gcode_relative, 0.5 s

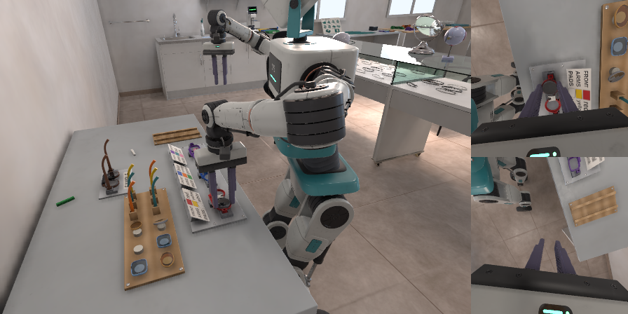R 319 -369 220, 0 0 -100, 97 -23 0, 28. L 329 271 41, 0 0 -100, 96 28 0, 38. Base. Camera 318 915 534, -4 -88 -48, -100 6 -3

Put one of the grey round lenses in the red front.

T2 G91 G1 X0.1 Y-0.1 Z-5.8 A0.0 B0.0 C0.0 S44.3
